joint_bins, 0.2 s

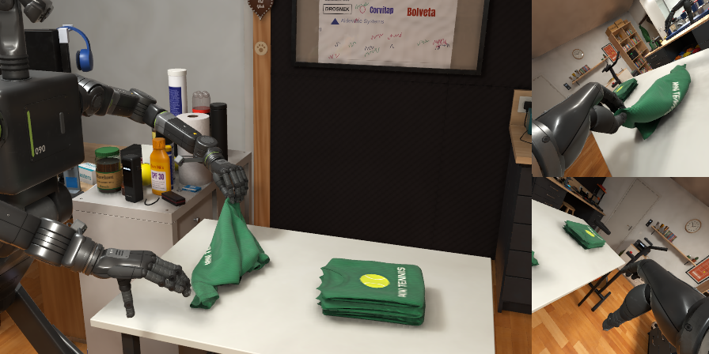R joints 114 67 -145 109 -28 -14 123, 512 -292 954, 39 17 -90, 82 38 43, 96, tips 15 -12 123, 21 106 124, 4 106 125, -13 107 122, -28 104 102. L joints -17 74 -7 108 -25 19 85, 419 319 920, 44 -37 -82, -62 53 -58, 0, tips 16 -45 122, 21 -59 126, 4 -57 125, -12 -52 122, -27 -54 109. Torso joints 336. Base. Camera 1019 -1165 1531, -30 90 -32, 95 32 0

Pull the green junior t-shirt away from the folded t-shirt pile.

128 128 128 128 128 128 128 255 128 128 128 128 128 128 128 128 128 128 128 128 128 128 128 123 127 133 122 129 136 124 0 128 128 128 128 128 128 128 128 128 128 128 128 128 128 128 128 128 128 128
